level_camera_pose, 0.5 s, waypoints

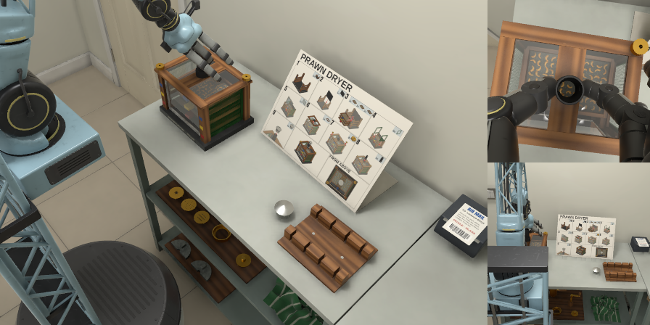R -133 816 1180, 37 86 36, 72 -2 -70, 24, tips 0 -24 175, 30 95 176, 0 23 177, -30 95 176. Camera 1066, 0 74 67, 100 0 0
R467704545537586536572498430024t500500500i500500500m500500500r500500500

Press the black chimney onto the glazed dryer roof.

R467704545537586536572498430009t500524490m500462482
